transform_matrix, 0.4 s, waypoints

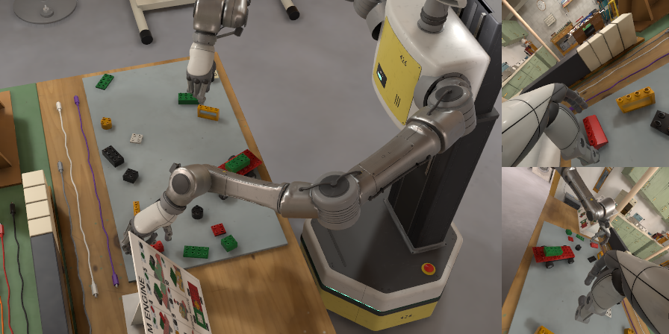R 613 -155 162, 0 0 -100, 50 87 0, 12, tips 16 31 123, 18 71 124, 7 47 80, -11 43 71. L 853 210 52, 0 0 -100, -99 -14 0, 80, tips 11 -3 134, 25 -99 136, 7 -99 135, -11 -44 72. Base. Camera 951 1218 1518, -22 -61 -76, -96 29 4
right matrix: -0.868 0.496 0.000 0.613 0.496 0.868 0.004 -0.155 0.002 0.003 -1.000 0.162; gripper: 0.012; thumb: 0.016 0.031 0.123; index: 0.018 0.071 0.124; middle: 0.007 0.047 0.080; ring: -0.011 0.043 0.071
left matrix: 0.137 -0.991 0.005 0.853 -0.991 -0.137 0.000 0.210 0.000 -0.005 -1.000 0.052; gripper: 0.080; thumb: 0.011 -0.003 0.134; index: 0.025 -0.099 0.136; middle: 0.007 -0.099 0.135; ring: -0.011 -0.044 0.072
base: 0.000 0.000 0.000

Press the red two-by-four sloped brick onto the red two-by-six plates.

right matrix: -0.868 0.496 0.000 0.613 0.496 0.868 0.004 -0.155 0.003 0.004 -1.000 0.162; index: 0.017 0.071 0.123
left matrix: 0.137 -0.991 0.006 0.854 -0.991 -0.137 0.001 0.211 0.000 -0.006 -1.000 0.032; gripper: 0.058; thumb: 0.013 -0.014 0.134; index: 0.025 -0.087 0.136; middle: 0.006 -0.086 0.135; ring: -0.011 -0.044 0.071
base: 0.000 0.000 0.001
